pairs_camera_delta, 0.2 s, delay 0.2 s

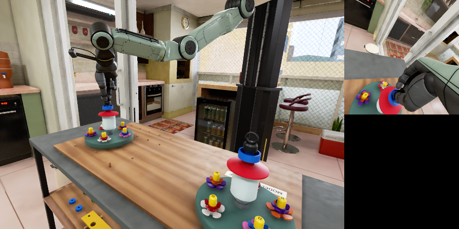R -291 -73 746, -3 96 27, -24 -27 93, 8, tips 19 44 147, 30 71 149, 7 71 147, -13 49 75. Base. Camera 345, 3 -96 -26

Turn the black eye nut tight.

position x=-1 y=+2 z=+1 rotation rx=-0.3 ry=-0.2 rz=-0.1 grip=+26 thumb thumb_x=+1 thumb_y=-15 thumb_z=+2 index index_x=+1 index_y=+11 index_z=+1 middle middle_x=+2 middle_y=+12 middle_z=+3 ring ring_x=+0 ring_y=+0 ring_z=+5 | base forward=+0 left=+0 turn_left=+0.0
